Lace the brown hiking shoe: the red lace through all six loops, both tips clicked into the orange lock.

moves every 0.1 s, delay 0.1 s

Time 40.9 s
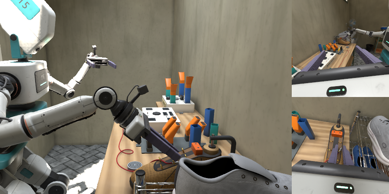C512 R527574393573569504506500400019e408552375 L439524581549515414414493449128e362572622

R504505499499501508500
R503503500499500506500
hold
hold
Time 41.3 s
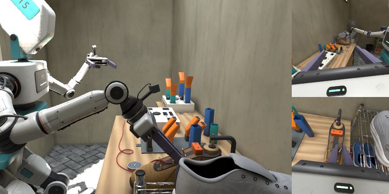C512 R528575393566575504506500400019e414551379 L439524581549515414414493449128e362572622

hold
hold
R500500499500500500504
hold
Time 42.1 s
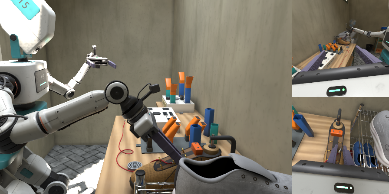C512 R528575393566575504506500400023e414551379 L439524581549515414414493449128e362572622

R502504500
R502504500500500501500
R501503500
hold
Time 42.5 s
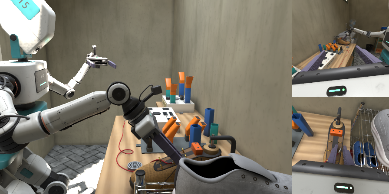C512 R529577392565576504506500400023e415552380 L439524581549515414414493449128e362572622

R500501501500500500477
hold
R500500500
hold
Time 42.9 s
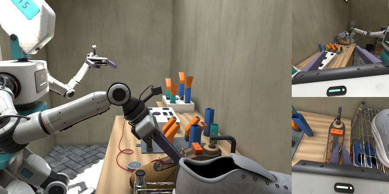C512 R529577393565576504506500400005e415552380 L439524581549515414414493449128e362572622

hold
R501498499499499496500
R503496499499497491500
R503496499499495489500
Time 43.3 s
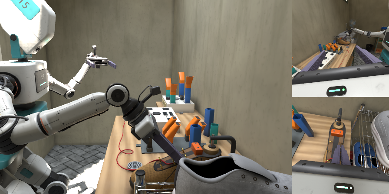C512 R530576393571570506509499400006e412552378 L439524581549515414414493449128e362572622

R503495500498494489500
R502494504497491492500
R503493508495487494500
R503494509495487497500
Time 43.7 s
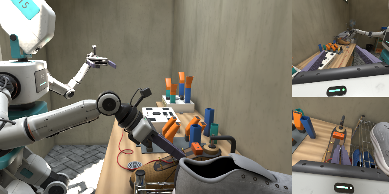C512 R531574395577562513522493403006e407553375 L439524581549515414414493449128e362572622

R502494508496490499500
R502494507496491500500
R503494508497491500500
R506491511497489498500
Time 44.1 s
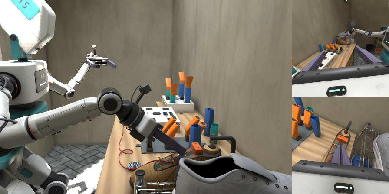C512 R532571399575562522538486408005e410552376 L439524581549515414414493449128e362572622

R508488514496487495500
R505496508496490498500
R500507499496495503500
R498510497
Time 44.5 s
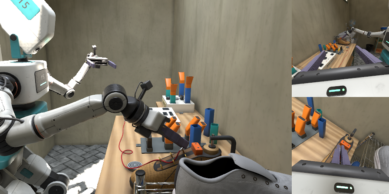C512 R534570401573562528549481415005e413552379 L439524581549515414414493449128e362572622

R499507498499500502510
R500504499500500501504
hold
hold
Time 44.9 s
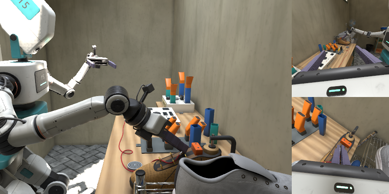C512 R534572401572563528549482415008e414553379 L439524581549515414414493449128e362572622

hold
hold
R499500500500500499506
R495500497501498496500
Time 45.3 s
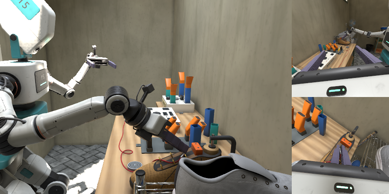C512 R533572401572563528549481415009e413553379 L439524581549515414414493449128e362572622

R490499494503495492514
R488500493506499490500
R489505491508504491500
R492506493505504496500
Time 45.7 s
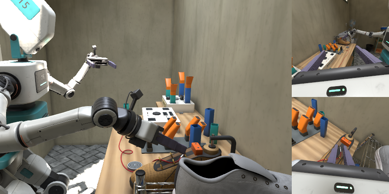C512 R529573397580549533547482413023e402554372 L439524581549515414414493449128e362572622

R498501498502502498500
hold
hold
hold
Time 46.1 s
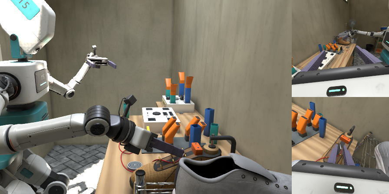C512 R529573397581548533546483413023e400554371 L439524581549515414414493449128e362572622

hold
R500501496503503497491
R501502493506506494489
R503504495505505495500
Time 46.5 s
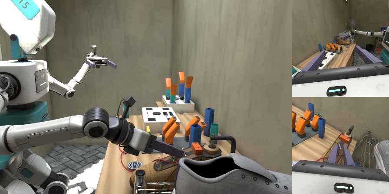C512 R529573396585543531541485410023e397554370 L439524581549515414414493449128e362572622

R504507499
R503506500500500500500
R501503500
hold
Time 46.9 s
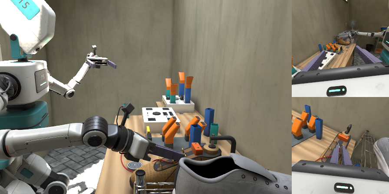C512 R530575396586541531540486409012e398555370 L439524581549515414414493449128e362572622

hold
R500501500500500500488
hold
hold
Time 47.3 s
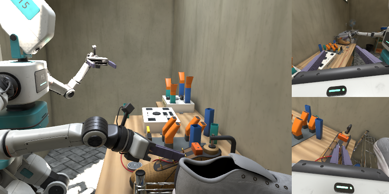C512 R530575395586541531539486409002e398555370 L439524581549515414414493449128e362572622

hold
R498497500500502501500
R495492499501506503500
R492488503502509505500
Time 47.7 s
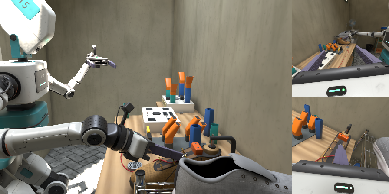C512 R529573395586544526534488407000e396553369 L439524581549515414414493449128e362572622

R491488510503511507500
R492492513504513509500
R492496513504514509500
R493500512504513509500
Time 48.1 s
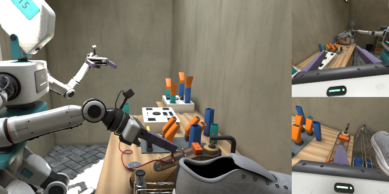C512 R525570401584554512517495401000e398550369 L439524581549515414414493449128e362572622

R494502511504512509500
R496502508503509507500
R498501504502505504500
hold
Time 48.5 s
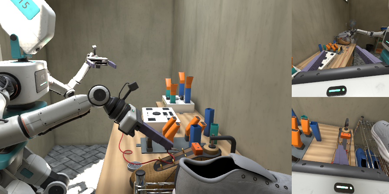C512 R523571403580560504506500400000e403553373 L439524581549515414414493449128e362572622

hold
hold
hold
hold
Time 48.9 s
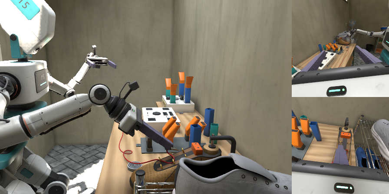C512 R523571403579561504505500400000e403553373 L439524581549515414414493449128e362572622

hold
hold
hold
hold
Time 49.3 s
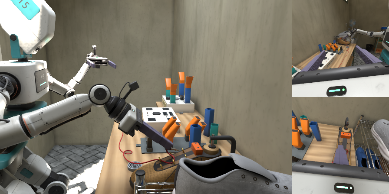C512 R523571403579561504505500400000e403553373 L439524581549515414414493449128e362572622

hold
hold
hold
hold
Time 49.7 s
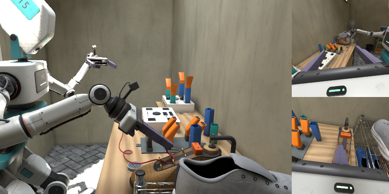C512 R523571403579561504506500400000e403553373 L439524581549515414414493449128e362572622

hold
hold
hold
hold
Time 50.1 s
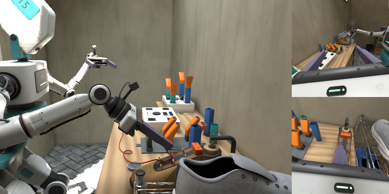C512 R523571403579561504506500400000e403553373 L439524581549515414414493449128e362572622

hold
hold
hold
hold
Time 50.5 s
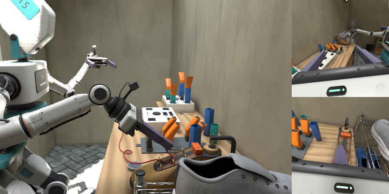C512 R523571403579561505506500400000e403553373 L439524581549515414414493449128e362572622

hold
hold
hold
hold
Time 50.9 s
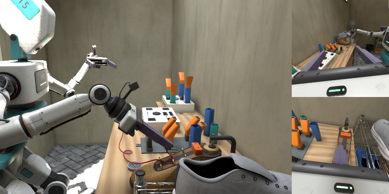C512 R523571403579561505506500400000e403553373 L439524581549515414414493449128e362572622

hold
hold
hold
hold
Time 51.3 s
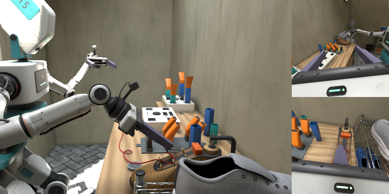C512 R523571403579561505506500400000e403553373 L439524581549515414414493449128e362572622

hold
hold
hold
hold
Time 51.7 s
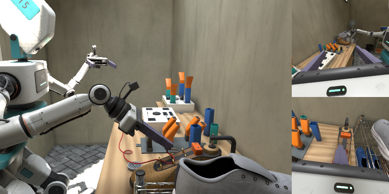C512 R523571403579561505506500400000e403553373 L439524581549515414414493449128e362572622

hold
hold
hold
hold
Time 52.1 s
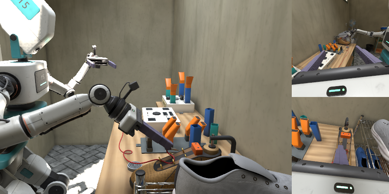C512 R523571403579561505506500400000e403553373 L439524581549515414414493449128e362572622

hold
hold
hold
hold
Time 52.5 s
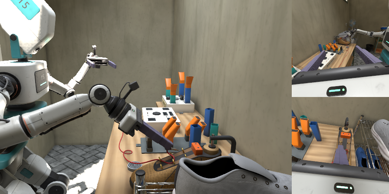C512 R523571403579561505506500400000e403553373 L439524581549515414414493449128e362572622

hold
hold
hold
hold
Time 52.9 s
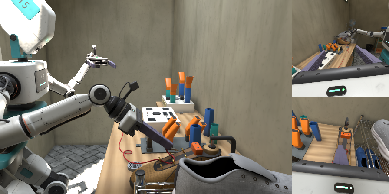C512 R523571403579561505506500400000e403553373 L439524581549515414414493449128e362572622

hold
hold
hold
hold
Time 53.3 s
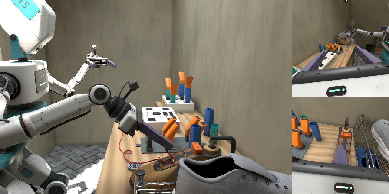C512 R523571403579561504506500400000e403553373 L439524581549515414414493449128e362572622

hold
hold
hold
hold
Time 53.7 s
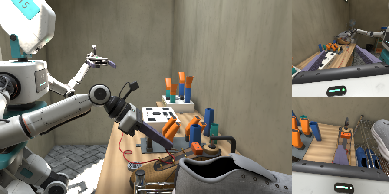C512 R523571403579561505506500400000e403553373 L439524581549515414414493449128e362572622

hold
hold
hold
hold
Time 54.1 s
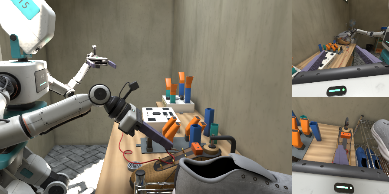C512 R523571403579561505506500400000e403553373 L439524581549515414414493449128e362572622

hold
R505503500500500496500
R508506500500500492500
R509505501500500492500
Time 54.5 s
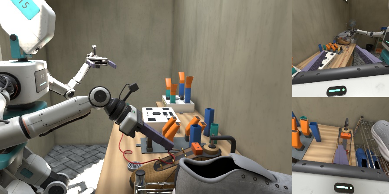C512 R525572403583556505506500400000e402554372 L439524581549515414414493449128e362572622

R509502501500500492500
R510502500501500491500e497502499
R509502500501500490500
R509501500500500488500
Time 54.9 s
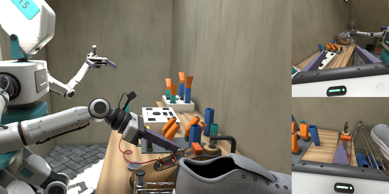C512 R529573404590544505505500400000e400556372 L439524581549515414414493449128e362572622

R508501501500500488500
R505501501500500492500
R502499500500500497510
R501499500500500500509
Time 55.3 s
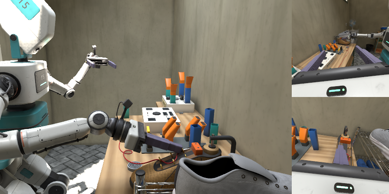C512 R531573404594533505506500400000e399559372 L439524581549515414414493449128e362572622

R501500500500500500500
hold
R500501500
hold
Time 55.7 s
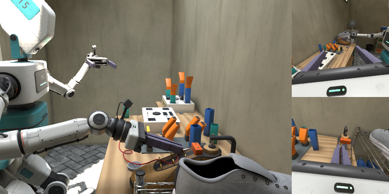C512 R532573404594533505506500400008e399559372 L439524581549515414414493449128e362572622

R500499500500500501505
R501495499500501507500
R502492499500501514508
R503492501500500516500
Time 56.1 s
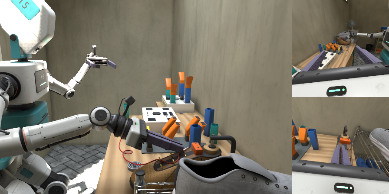C512 R532571404589546504505500400016e403557373 L439524581549515414414493449128e362572622

R505496502499499515503
R506497502499500515500
R507497502500500515500
R508500501500500512500
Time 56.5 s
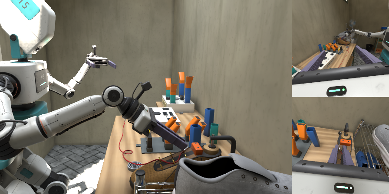C512 R535570405578563504505500400019e415554381 L439524581549515414414493449128e362572622

R508505500499500509500
R505505500499500506500
R502502500
hold
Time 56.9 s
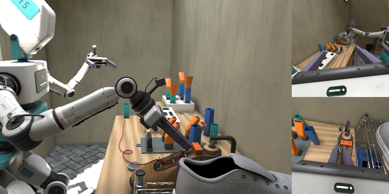C512 R537571405571570504506500400019e421553386 L439524581549515414414493449128e362572622

hold
hold
R500500500500500500506
hold
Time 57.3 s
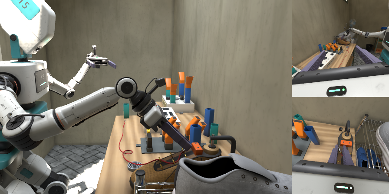C512 R537571405572570504506500400019e421553386 L439524581549515414414493449128e362572622

hold
hold
R501501500
R502503500
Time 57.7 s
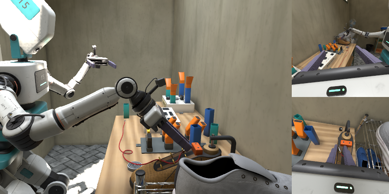C512 R537572405572570504506500400025e421553386 L439524581549515414414493449128e362572622

R502504500
R501503500
R501502499500500500475
R501502499
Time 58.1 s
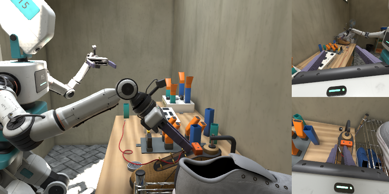C512 R537572405572570504506500400024e421553386 L439524581549515414414493449128e362572622

hold
hold
hold
hold
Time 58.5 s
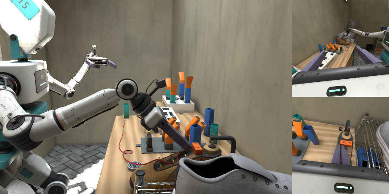C512 R537572405572570504506500400005e421553386 L439524581549515414414493449128e362572622

R501500501501500496500
R502498500501500489500
R502496500501500484500
R502494500500500482500
